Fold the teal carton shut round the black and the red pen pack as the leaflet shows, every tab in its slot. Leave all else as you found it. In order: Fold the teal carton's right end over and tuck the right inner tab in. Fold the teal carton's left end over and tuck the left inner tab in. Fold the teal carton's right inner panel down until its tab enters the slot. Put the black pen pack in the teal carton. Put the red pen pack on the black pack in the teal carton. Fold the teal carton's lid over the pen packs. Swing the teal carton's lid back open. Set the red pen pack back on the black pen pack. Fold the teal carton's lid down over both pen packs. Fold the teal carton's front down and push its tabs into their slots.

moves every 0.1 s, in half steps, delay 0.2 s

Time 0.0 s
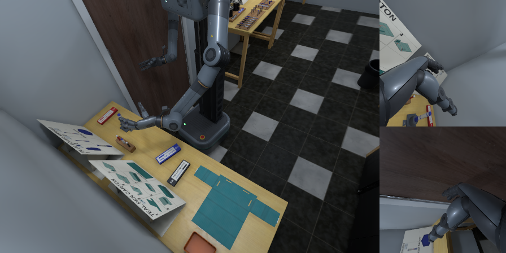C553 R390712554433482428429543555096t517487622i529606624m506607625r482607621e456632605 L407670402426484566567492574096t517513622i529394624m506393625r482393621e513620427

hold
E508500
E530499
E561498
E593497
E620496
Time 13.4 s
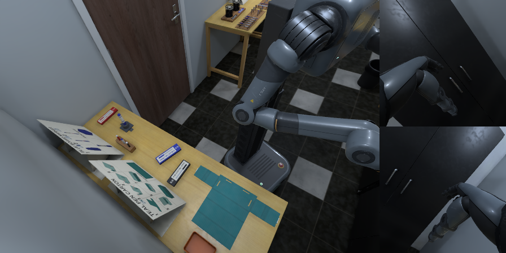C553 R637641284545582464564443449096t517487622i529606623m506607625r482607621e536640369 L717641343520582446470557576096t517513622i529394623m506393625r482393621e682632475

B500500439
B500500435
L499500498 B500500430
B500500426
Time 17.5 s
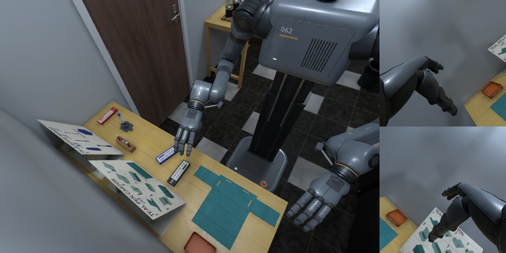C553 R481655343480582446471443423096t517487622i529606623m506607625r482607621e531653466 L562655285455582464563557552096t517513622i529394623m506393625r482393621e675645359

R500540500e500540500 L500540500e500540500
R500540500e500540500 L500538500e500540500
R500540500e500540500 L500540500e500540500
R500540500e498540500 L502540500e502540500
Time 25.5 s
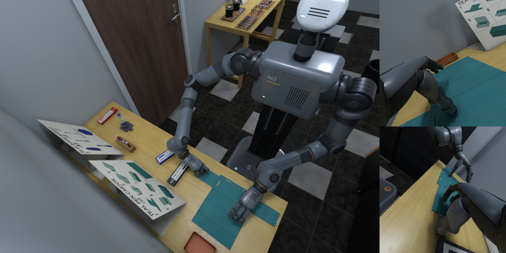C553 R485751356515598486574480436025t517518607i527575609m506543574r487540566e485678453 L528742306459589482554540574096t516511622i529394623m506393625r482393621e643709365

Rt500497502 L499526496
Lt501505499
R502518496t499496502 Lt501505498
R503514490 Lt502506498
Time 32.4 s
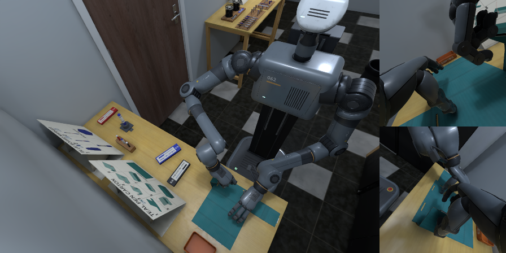C553 R514729334490599507576512436027t517516607i527576609m506543574r487540566e479673430 L528743306461591484556537574096t518510622i529394623m506393625r482393621e644709363

R426474551481500474500
R428474547481500474500t500501500
R433476543481500474500
R450484530486500481500
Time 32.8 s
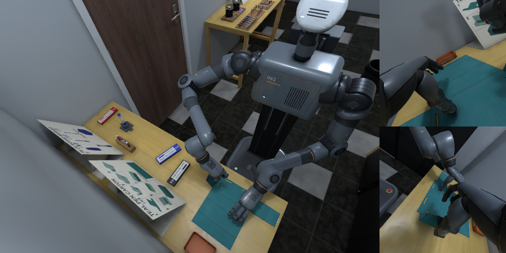C553 R505725341499600500576501435027t517516607i527576609m506543574r487540567e477668444 L528743306461591484556537574096t517510622i529394623m506393625r482393621e644709363

R474494512 L498524494
hold
R498504494502500499500
hold
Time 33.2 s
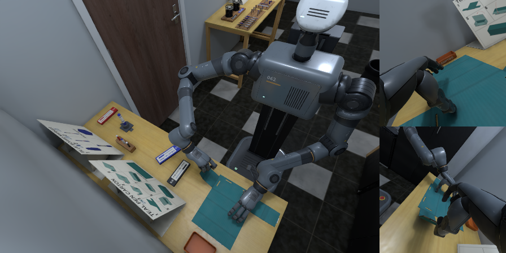C553 R494720349514598487575481436026t518517607i527576609m506543574r487540567e478665454 L528743306461591484556537574096t517510622i529394623m506393625r482393621e644709363

hold
R496502498t500498503i500503504m500500503
Rt499492511i501512513m500502519
Rt499481515i502522515m500521540
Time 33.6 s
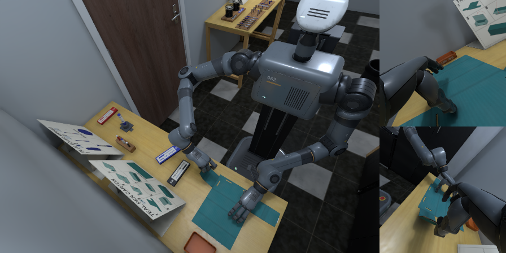C553 R494720348514598488575481436026t518517607i527576609m506543574r487540567e478666454 L528743306461591484556537574096t518510622i529394623m506393625r482393621e644709363

R496504498t500475510i502523508m500555543 L498524497
Rt501481503i501513502m500553527
Rm500535507 Lt504499500
Ri500503499m500518500
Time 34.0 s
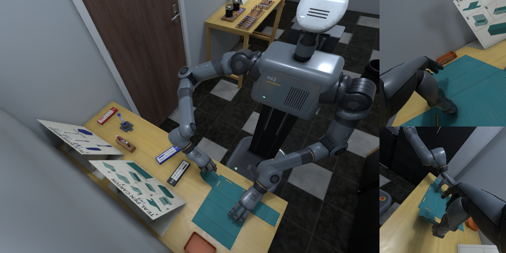C553 R494720349514598488575481436068t516498623i528599624m506566617r487540567e478666454 L528743306461591484556537574096t518510622i529394623m506393625r482393621e644709363

Rt500497500
hold
hold
hold
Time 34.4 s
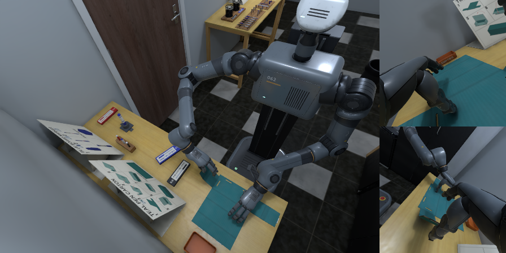C553 R494720349514598488575481436096t517488622i529603624m506606625r487540567e478666454 L528743306461591484556537574096t518510622i529394623m506393625r482393621e644709363

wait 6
Lt503499500
hold
hold
R490518493505498496500t500503501i500501500m500499500 Lt504499501
R486532491510496493500t500508502i500495500m500493500
R483538490511494492500t500513502i499490500m500488500
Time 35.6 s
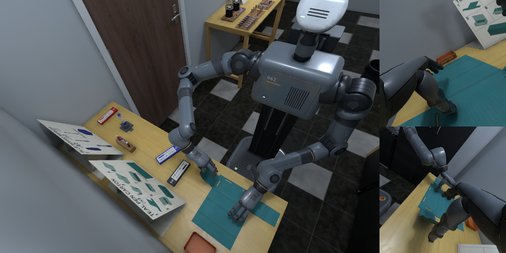C553 R494720349515598488575481436096t517487622i529603625m506607625r487540567e478666454 L528743306461591484556537574096t517509621i529394623m506393625r482393621e644709363

R483540490512494493500t500511501i499489500m500488500 L498524494
R489542488511496494500t500511500i499489500m500488500
R496544488509498496500t499510500i499489500m500488500
R502544489t499510500i499489500m500488500
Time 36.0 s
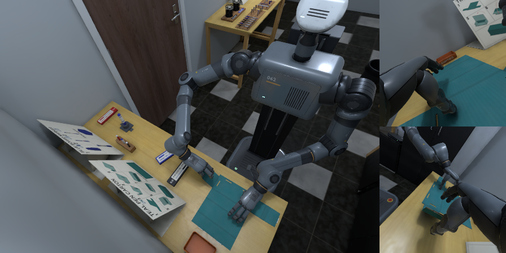C553 R491727348520598496576482438079t517499624i528593625m506596625r487540567e478670447 L528743306461591484556537574096t517510622i529394623m506393625r482393621e644709363

R506538488t500510500i499489500m500488500
R507526492t500509500i499488500m500488500
R499510496500500500500t500509500i499488500m500488500e499498496
Rt500509500i499488500m500488500e496494498
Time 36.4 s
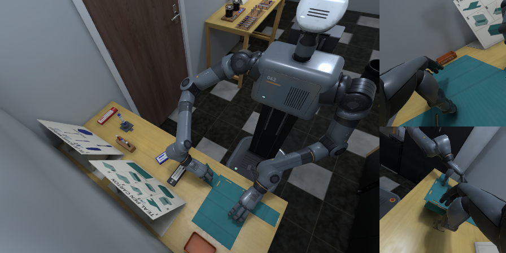C553 R492736346522598500576483438052t517512624i526579625m506580625r487540567e480674441 L528743306461591484556537574096t517510622i529394623m506393625r482393621e644709363

Rt500510500i499494500m500495500
R499504498t500511500i500496500m500495500
Rt500505499i500496499m500496499
Ri500499500m500499500 L496524495
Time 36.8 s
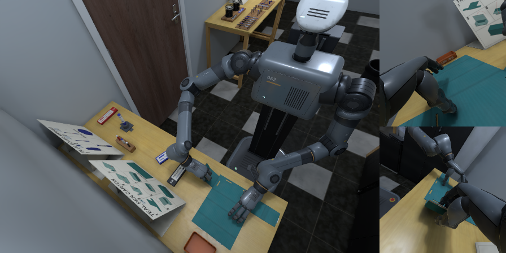C553 R492737345522598500576483438025t517524624i525564625m506567625r487540567e480673441 L528743306461591484556537574096t517510622i529394623m506393625r482393621e644709363

Rt500502500m500499500
Ri500501500
Rt500502500
Rm500499500
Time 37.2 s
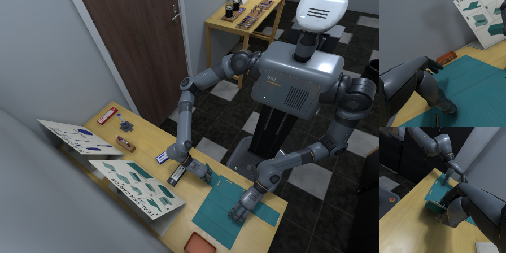C553 R493737345522598500576483438018t517529623i525563625m506564625r487540567e480673441 L528743306461591484556537574096t517510622i529394623m506393625r482393621e644709363

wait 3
R495504496
R494504495
hold
hold
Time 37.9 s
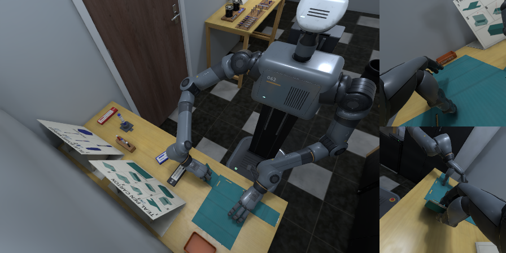C553 R492737345522598500576483438016t517531624i525563625m506563625r487540567e480673441 L528743306461591484556537574096t517510622i529394623m506393625r482393621e644709363

hold
R496516498492502489500
R492530499484504479500
R491534502485504476500
R494528499486502481500
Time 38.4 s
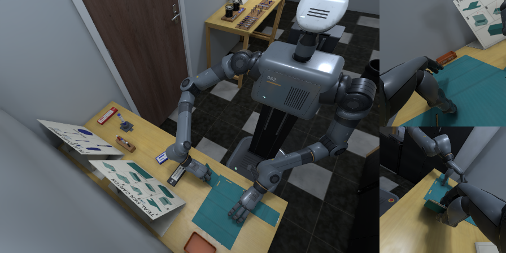C553 R492738345525597497576479438016t517531624i525563625m506563625r487540567e480675441 L528743306461591484556537574096t517510622i529394623m506393625r482393621e644709363

R501520494 L499524496
R507512490503500500500m500504502
R510506487509500508500m500501501
R510500487512498516500
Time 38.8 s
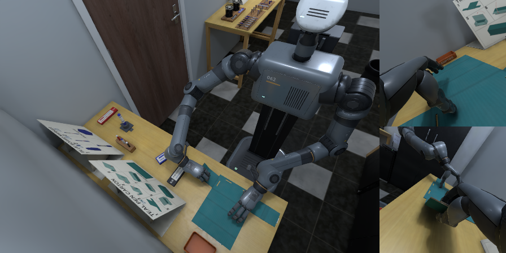C553 R492743345537592487571463440015t517531624i525563625m506562624r487540567e484680441 L528743306461591484556537574096t517510622i529394623m506393625r482393621e644709363

R509496488517496522500
R509496488520496527500m500500499
R508502491523494528500
R507506492523494528500t500502500
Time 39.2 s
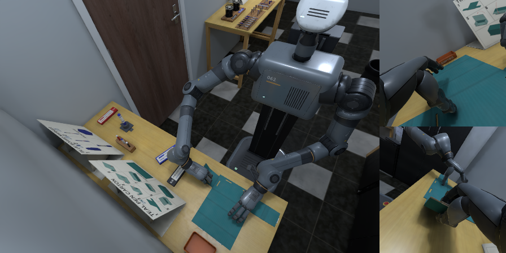C553 R494743343526596496575477438017t517530624i525563625m506563625r487540567e482678439 L528743306461591484556537574096t517510622i529394623m506393625r482393621e644709363

R506506491523496528500t500503500
R507506492523496528500t500505499m500500501e491480464
R507506492524494529500t500507499
R507506492524494529500t500508498
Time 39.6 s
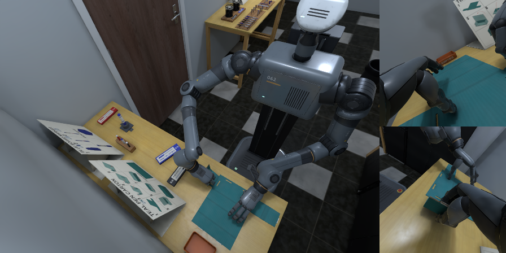C553 R495742343505599513579504439020t517526624i525563625m506563623r487540567e479673434 L528743306461591484556537574096t517509622i529394623m506393625r482393621e644709363

R510510490523496528500t500508498m500501502
R512512489521496524500t500508498
R507510492514498515500t500508498m500503503 L496524495
Rt500509498m500506504
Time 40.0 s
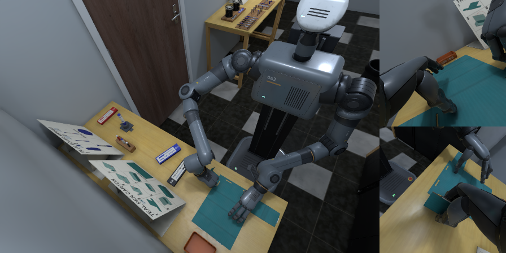C553 R497742342483594529578531445017t517528624i525563625m506560623r487540567e479670425 L529743306461591484556537574096t518509622i529394623m506393625r482393621e644708364

R502508496t500510498m500507504
Rt500511497m500508504
Rm500509505
Rt500511497m500510505
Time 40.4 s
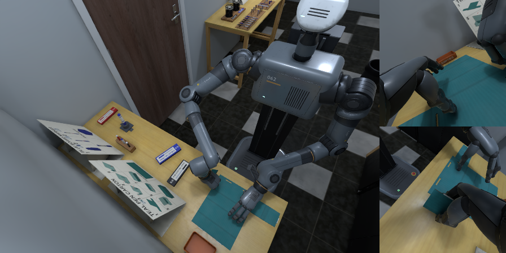C553 R498742341476591533576539447017t517527624i525563625m506558623r487540567e479670421 L528743306461591484556537574096t517509622i529394623m506393625r482393621e644708363

R500510497t500511497m500511505
Rm500512505
Rt501511497m500512505
Rm500513505
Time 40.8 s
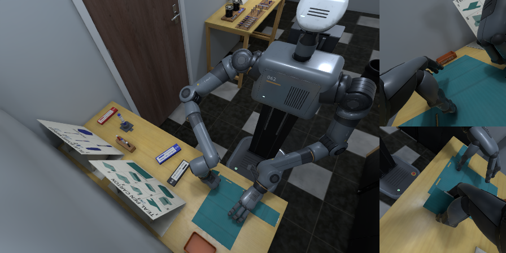C553 R498742341476591533575539447015t517529624i525563625m506559623r487540567e479670421 L528743306461591484556537574096t517509622i529394623m506393625r482393621e644708363

Rt501511497
Rm500513504
R497502500500500493500t501506498i500505500m500518504
R489484506493500488500t501499498i501510500m500524502
